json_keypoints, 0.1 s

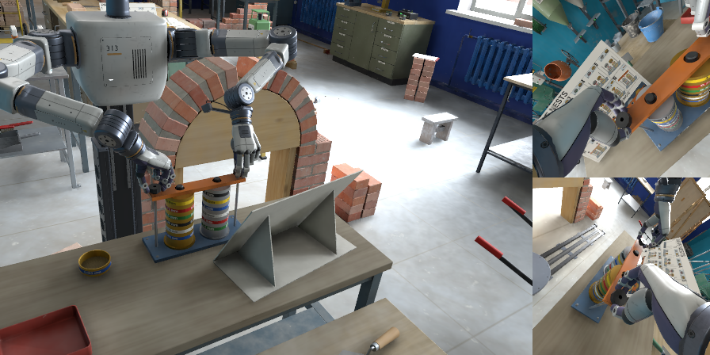R 539 -59 217, 0 0 -100, -7 100 0, 26, tips 15 25 124, 24 66 125, 6 66 125, -10 42 56, -22 42 51. L 540 200 216, 0 0 -100, -97 23 0, 26, tips 14 -26 124, 24 -66 126, 6 -67 125, -10 -42 56, -22 -41 51. Base. Camera 1554 -395 856, -72 50 -49, 52 85 10
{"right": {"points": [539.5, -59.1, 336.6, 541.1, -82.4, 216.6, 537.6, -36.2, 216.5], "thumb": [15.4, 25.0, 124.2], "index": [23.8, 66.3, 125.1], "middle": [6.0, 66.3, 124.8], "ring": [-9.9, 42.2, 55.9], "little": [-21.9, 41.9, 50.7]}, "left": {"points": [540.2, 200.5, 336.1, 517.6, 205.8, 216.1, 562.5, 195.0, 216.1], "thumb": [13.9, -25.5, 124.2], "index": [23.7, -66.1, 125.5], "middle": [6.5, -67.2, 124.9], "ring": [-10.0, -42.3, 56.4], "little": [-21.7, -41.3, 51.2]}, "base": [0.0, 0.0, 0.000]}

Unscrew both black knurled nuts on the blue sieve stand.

{"right": {"points": [540.4, -59.2, 336.6, 549.0, -72.6, 216.6, 531.8, -46.4, 216.6], "thumb": [15.5, 40.8, 120.2], "index": [22.7, 58.1, 122.9], "middle": [5.8, 58.1, 121.8], "ring": [-10.4, 41.7, 56.6], "little": [-21.6, 41.9, 50.5]}, "left": {"points": [540.2, 200.5, 336.0, 525.1, 196.3, 216.0, 555.1, 204.6, 216.0], "thumb": [16.0, -42.8, 119.9], "index": [22.3, -57.3, 123.2], "middle": [6.1, -59.1, 122.0], "ring": [-10.1, -42.5, 56.2], "little": [-21.3, -41.3, 51.2]}}
